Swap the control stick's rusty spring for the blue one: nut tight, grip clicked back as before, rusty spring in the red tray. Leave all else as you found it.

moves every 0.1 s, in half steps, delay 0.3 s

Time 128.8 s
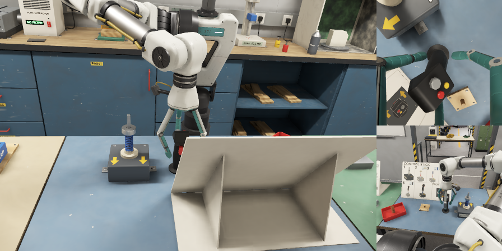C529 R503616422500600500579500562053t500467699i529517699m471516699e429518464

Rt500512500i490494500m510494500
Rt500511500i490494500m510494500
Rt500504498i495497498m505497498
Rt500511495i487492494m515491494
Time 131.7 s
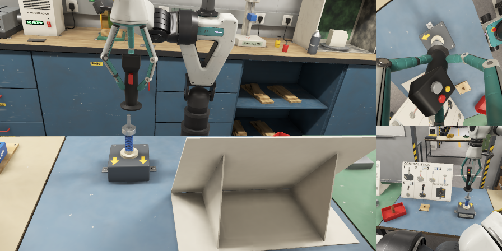C529 R470567417501600500578499562031t500478698i517511698m480512699e412507484

R503496503
hold
R503498503
R503502503498498501500
R505508503498494501500
R505512503t499517495m525483489
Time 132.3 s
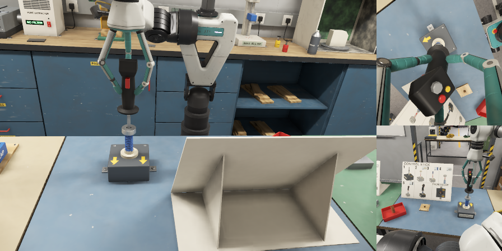C529 R469569417500600500578500562031t500478698i517511698m480512699e411508484

R503514503500496500500
R503514503
R501512504
hold
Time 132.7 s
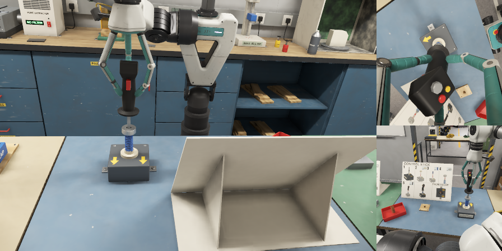C529 R469571417500600500577500564031t500478698i517511698m480512699e411509484

hold
hold
hold
R501510502499500498500t499529489i466480483m539475479
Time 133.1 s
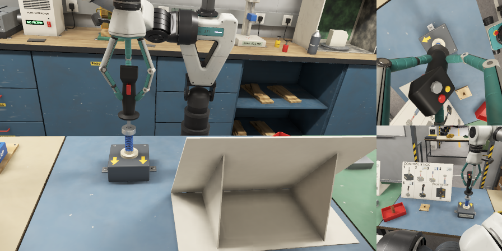C529 R469573417500600500576500564031t500478698i517511698m480512699e410510484

R499524503501500496500t499542481i451472471m552467466
R499532503500500494500t499542481i451471470m553466465
R499528503t499542481
R501524502t499541482m554465465
R503520501499500498500t499541482i451472471m554465464
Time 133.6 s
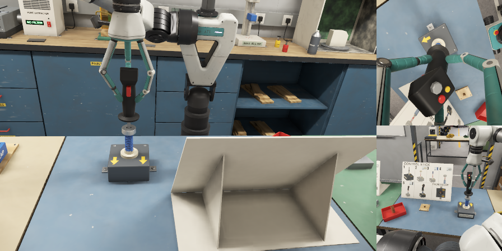C529 R469575417501600500576499564029t500479698i517510698m480512699e410511484

R503518501
R503522501
R503522501t499541482i452473472
R503520501t500543481i450472470m553469468
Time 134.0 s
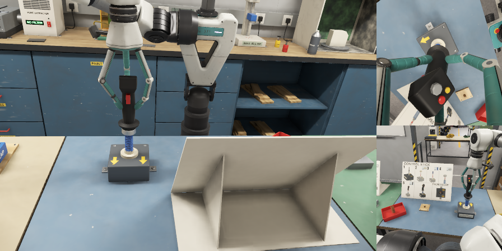C529 R468579417503600500576498564029t500479697i516509697m480512699e408514484

R503510501
R503502501
R504492501
R504486501
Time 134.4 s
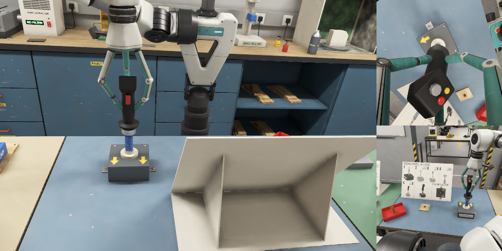C529 R468580417504600499576498564029t500479697i516509697m480512698e407514484

R505484503
hold
hold
R505492503
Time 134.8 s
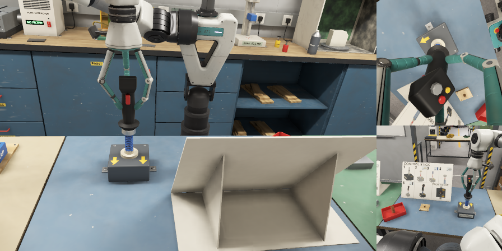C529 R468580417503600500577497564029t500480697i516510697m481512698e408514484

R505496503t500532487i461477479m542475478
Rt500511496i486492495m515491495
Rt500499500i500500501m499500500
Rt500499500i501501500m499501500
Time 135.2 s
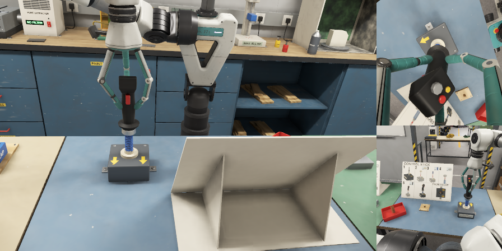C529 R468579417503600501577497564029t500480697i516510697m481512699e408514484

R503498501t500499500i501501500m499501500
Rt500499500i501501499m499501500
Rt500495500i505504500m495503500
Rt500490501i510506501m493504500
Rt500490501m493503500
Rt500495501
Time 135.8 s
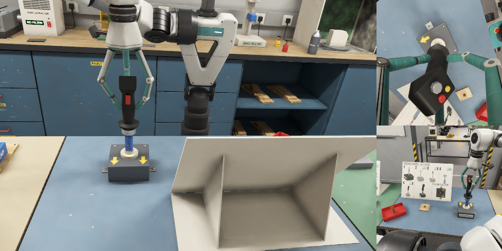C529 R468579417503600500576497564035t500476698i520511698m478514699e408514484

R501492504t500497501i503502501m497501501e501496502
R503468503t500493500i507504500m493504500e504486505
R503438503499500503500t500488500i510506500m490506500
R503406503i509505500m491505500
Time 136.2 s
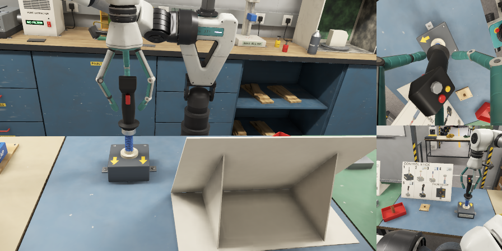C529 R468580417503600500576497564055t500466699i529517699m471517699e408514484

R503384503499500504500
R502372506
R504368511499500504500e531450507
R500380534e517454520
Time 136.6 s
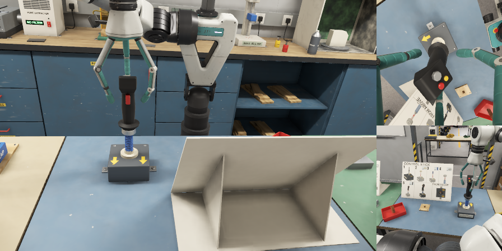C529 R468571417503600500576498565076t500455699i538522699m462522699e409510485

R496396556
R495422566
R494444561
R497468539
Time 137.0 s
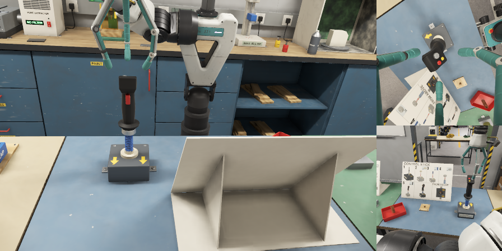C529 R468552418501600499576499564080t500454699i540523699m460523700e414502486

hold
hold
hold
hold
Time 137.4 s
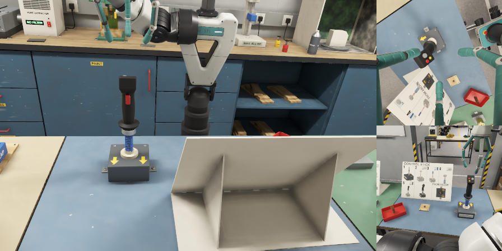C529 R467539428501600499577500564080t500454699i540523699m460523700e412499492

hold
hold
hold
hold
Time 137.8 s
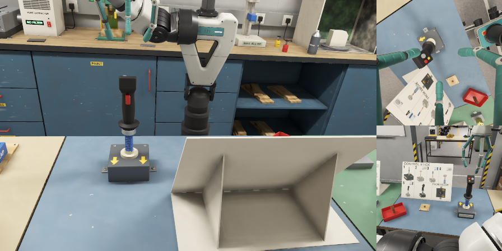C529 R467539429501600499576500564080t500454699i540523699m460523700e412499492

hold
hold
hold
hold
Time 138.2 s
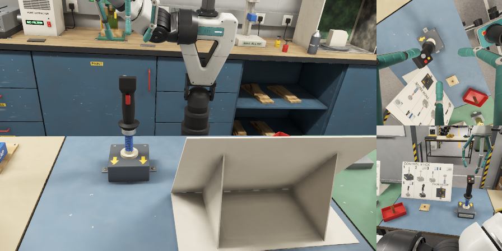C529 R467539429501600499577500564080t500454699i540523699m460523700e412499492

hold
hold
hold
hold
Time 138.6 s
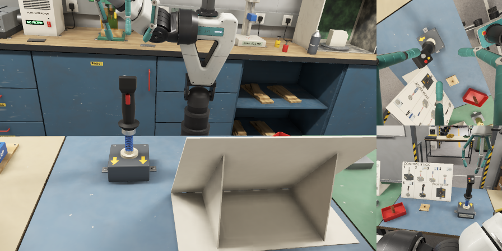C529 R467539429501600499577500564080t500454699i540523699m460523700e412499492

done
